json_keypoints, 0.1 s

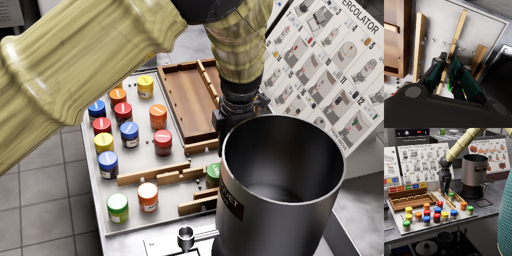R 756 -152 64, 0 0 -100, -35 -94 0, 16. Camera 232 -666 842, 45 56 -69, 80 -60 2
{"arm": {"points": [756.1, -151.6, 183.8, 762.6, -134.5, 63.8, 749.8, -168.7, 63.8]}}

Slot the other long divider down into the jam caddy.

{"arm": {"points": [756.3, -151.8, 179.5, 763.0, -134.8, 59.6, 749.8, -168.8, 59.5]}}
